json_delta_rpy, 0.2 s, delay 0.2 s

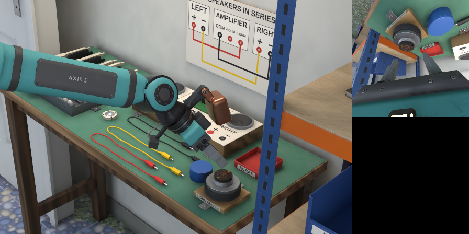R 668 -308 112, 48 -45 -75, 52 84 -17, 64. Camera -231 -1012 875, 63 59 -50, 69 -72 2

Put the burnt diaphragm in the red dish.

{"arm": {"position": {"x": -0.3, "y": -1.2, "z": -0.7}, "rotation": {"roll": 0.2, "pitch": -1.6, "yaw": -1.2}}}
